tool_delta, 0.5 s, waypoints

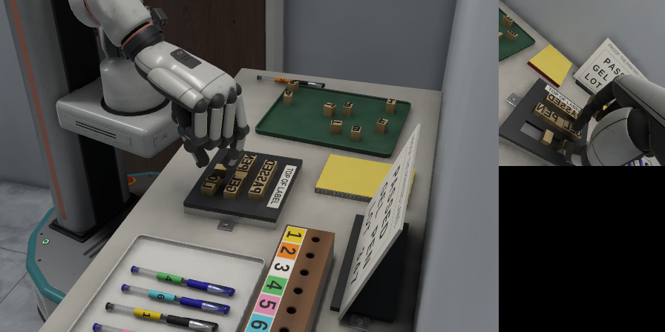R -67 524 811, 7 98 -16, 92 -12 -37, 8, tips 29 44 177, 30 89 178, 7 57 90, -14 54 83, -30 54 78. Camera 598, -1 55 83, 100 2 0

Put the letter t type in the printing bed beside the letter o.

R608552482512495568498t500501500i500500500m500500500r500500500l501500500
